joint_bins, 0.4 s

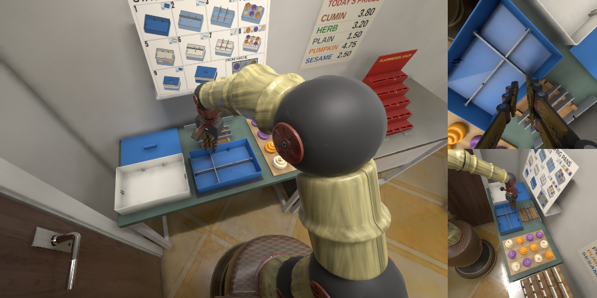R joints -25 3 29 94 -1 50 56, 521 229 113, 5 1 -100, 51 86 3, 15. Torso joints 58. Base. Camera 48 192 768, 57 -2 -82, -3 -100 0

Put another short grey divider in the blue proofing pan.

132 150 123 102 127 126 230 29 128 128 128 128
